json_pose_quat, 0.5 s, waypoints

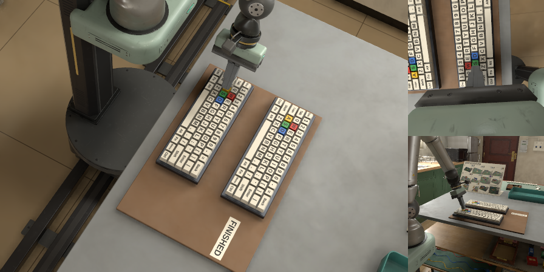R 364 -136 910, 0 -38 -93, -100 0 0, 0. Camera 594 -966 2166, -15 47 -87, 88 46 10
{"arm": {"position": [0.364, -0.136, 0.910], "rotation": [0.134, 0.695, -0.693, 0.136], "gripper": 0.000}}

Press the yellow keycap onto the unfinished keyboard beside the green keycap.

{"arm": {"position": [0.364, -0.136, 0.908], "rotation": [0.002, 0.707, -0.707, 0.006]}}
